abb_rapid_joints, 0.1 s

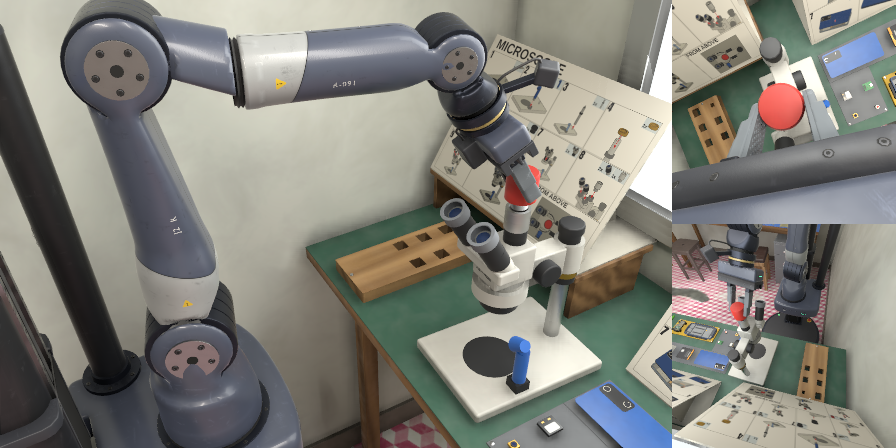R joints 14 5 87 3 57 -6, 500 -103 343, 50 -8 -86, -17 -99 0, 41. Torso joints 408. Base. Camera -2 -611 766, 34 75 -57, 89 -45 -6
MoveAbsJ [14.5,5.2,87.0,3.0,57.2,-5.8], vmax, fine, tool0;
g_MoveTo 40.6;
Set_torso [407.9];
Set_base [0.0,0.0,0.0];

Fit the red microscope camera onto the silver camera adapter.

MoveAbsJ [14.5,5.3,88.0,3.1,56.1,-6.0], vmax, fine, tool0;
g_MoveTo 31.2;
